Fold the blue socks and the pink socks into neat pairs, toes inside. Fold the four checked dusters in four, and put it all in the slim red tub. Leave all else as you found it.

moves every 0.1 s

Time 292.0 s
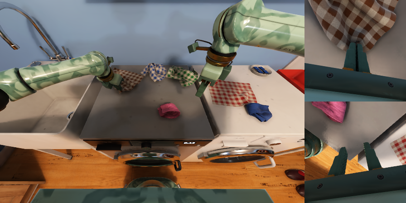C552 R546573321500600500555500584035e610524287 L451604358511594533594501467002e391547291 E500552

L493499468500512500500
L493499467500512500500
L493500467499512500500
L493499467499512500500
L493499467500512500500
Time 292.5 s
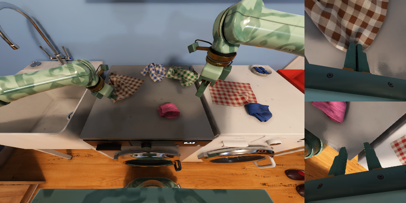C552 R546573321500600500555500584035e610524287 L447603339518594529584501446002e380546281 E500552

L493500468500512500500
L494500468499511500500
L494499468499511500500
L493499468500512500500
L493500468500512500500
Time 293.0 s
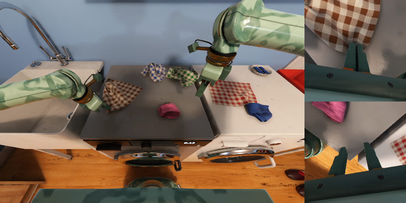C552 R546573321500600500555500584035e610524287 L443603322524594525571501429002e371545269 E500552

L494500471499510500500
L495500477499508500500
L497500483500506500500
L498500488500504500500
hold
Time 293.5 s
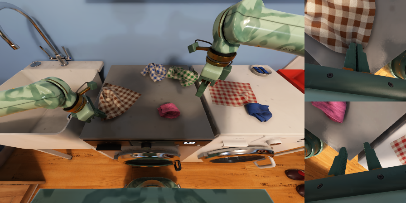C551 R546573321500600500555500584035e610524287 L441604312527594522562500421002e367544261 E500552

L499499498500501500500
hold
hold
R493502502500496500500
R486505506500491500500
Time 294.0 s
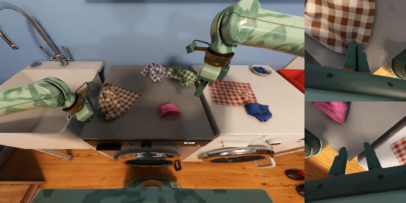C551 R544574322500600500552500586035e609524288 L441603312527594521562500421002e366544260 E500552

R479508509500487500500
R474511510500484499500 L500500500
R472512511501482499500
R471512512501482500497
R471511512501482500500
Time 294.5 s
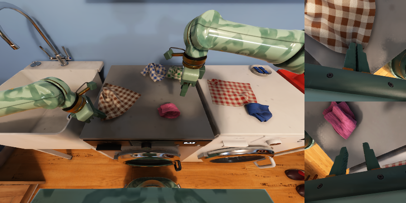C552 R530580328501600500523500597032e597529298 L441603312527594521562500421002e366544260 E500552

R472511511501482500500
R471511512501482500500
R471512512500482499500
R471512512501482499500e469517511
R471512512501482500500
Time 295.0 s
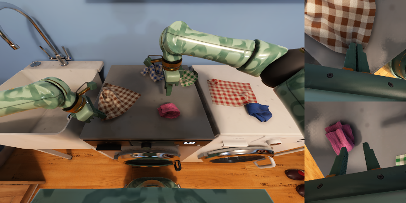C552 R515587334503600501490499600032e581536305 L441604312527594521562500421002e367544260 E500552

R471512511501482500500
R472511512501482500500
R472511512501482500500
R472512512501482500500
R471512512501482499500
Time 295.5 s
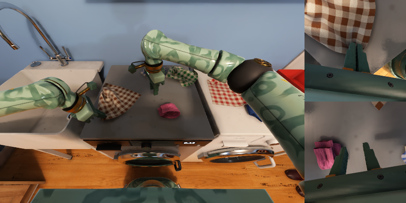C552 R500593341503600502458500591032e564544307 L441604312527594521562500421002e366544260 E500552

R472511512501482499500
R471511512501482500500
R471511512501482500500
R471512512501482500500
R471511512502483500497
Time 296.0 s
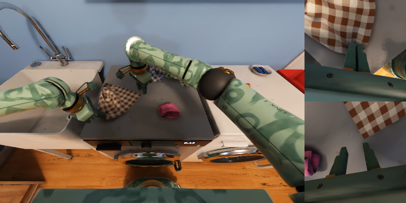C552 R484600347504600503430501572030e544549306 L441604312527594521562500421002e366544260 E500552

R475510511502485500500
R479508510501486500500
R485506507501490500500
R489504505501494500500
R495501503501497501500
